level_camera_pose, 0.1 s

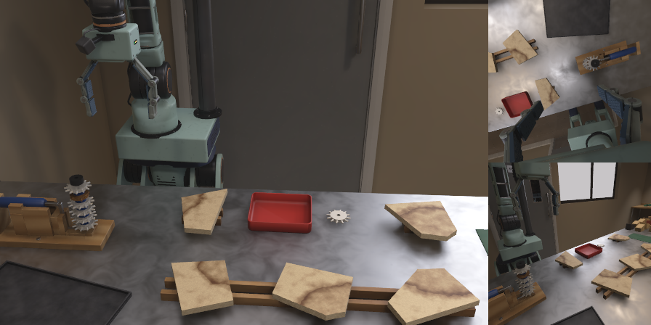R -267 441 1034, 0 100 0, -99 0 14, 122. Camera 743, -1 48 88, 100 2 0
R433610508500600500401500514122

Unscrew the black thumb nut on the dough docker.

R422611505500600500401500514082
